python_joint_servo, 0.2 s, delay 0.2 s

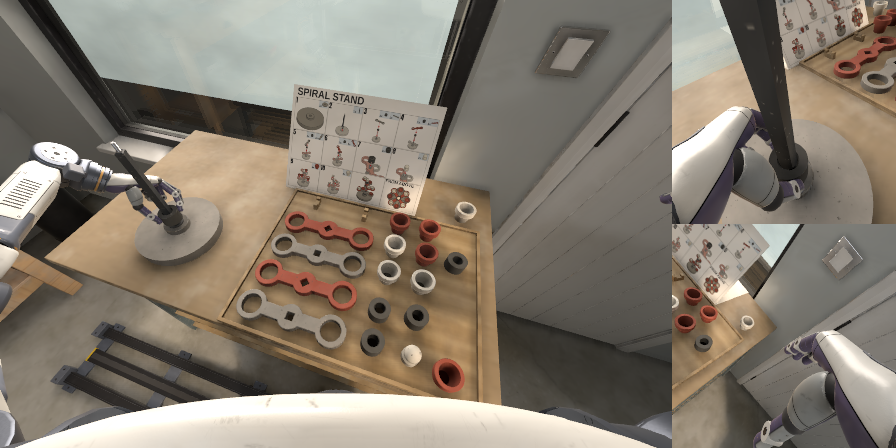R joints -48 68 96 130 96 -99 19, 304 -450 349, 0 0 -100, 100 0 0, 96, tips 15 -12 123, 21 106 124, 4 106 125, -13 107 122, -28 104 102. L joints 53 56 -46 51 112 -82 -45, 560 439 84, -30 -36 -88, -78 62 1, 40, tips 16 -19 124, 25 -73 125, 6 -73 125, -10 -42 56, -22 -41 51. Torso joints 688. Base. Head 0 52. Camera 125 0 593, 62 0 -79, 0 -100 0
right.servo_j([-0.837, 1.188, 1.675, 2.276, 1.667, -1.733, 0.329])
right.gripper.move(0.096)
right.move_thumb(0.015, -0.012, 0.123)
right.move_index(0.021, 0.106, 0.124)
right.move_middle(0.004, 0.106, 0.125)
right.move_ring(-0.013, 0.107, 0.122)
right.move_little(-0.028, 0.104, 0.102)
left.servo_j([0.916, 0.984, -0.801, 0.898, 1.958, -1.439, -0.791])
left.gripper.move(0.040)
left.move_thumb(0.016, -0.019, 0.124)
left.move_index(0.025, -0.073, 0.125)
left.move_middle(0.006, -0.073, 0.125)
left.move_ring(-0.010, -0.042, 0.056)
left.move_little(-0.022, -0.041, 0.051)
torso.move(0.688)
base.move(0.000, 0.000, 0.000)
head.move(0.000, 0.908)

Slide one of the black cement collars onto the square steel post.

right.servo_j([-0.838, 1.190, 1.674, 2.275, 1.666, -1.732, 0.330])
left.servo_j([0.901, 0.968, -0.798, 0.872, 1.953, -1.428, -0.817])
left.gripper.move(0.025)
left.move_thumb(0.018, -0.047, 0.117)
left.move_index(0.022, -0.058, 0.122)
left.move_middle(0.006, -0.060, 0.122)
left.move_ring(-0.010, -0.043, 0.056)
left.move_little(-0.021, -0.041, 0.051)
